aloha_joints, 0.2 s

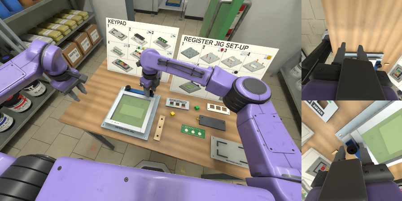R joints 90 4 88 74 -55 -107 -133, 503 65 945, 0 0 -100, -83 55 0, 42. L joints 162 90 27 124 53 122 -115, 389 375 1012, 0 0 -100, 95 -30 0, 36. Torso joints 752. Base. Head 8 57. Camera 120 10 1455, 54 7 -84, 14 -99 0
[2.834, 1.577, 0.476, 2.165, 0.927, 2.122, -2.010, 0.38, 1.572, 0.073, 1.528, 1.294, -0.965, -1.860, -2.318, 0.45, 0.752, 0.000, 0.000, 0.000, 0.138, 0.994]

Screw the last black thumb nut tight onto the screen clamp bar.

[2.834, 1.577, 0.476, 2.164, 0.928, 2.122, -2.009, 0.38, 1.572, 0.072, 1.527, 1.291, -0.964, -1.859, -2.319, 0.45, 0.752, 0.000, 0.000, 0.000, 0.138, 0.995]
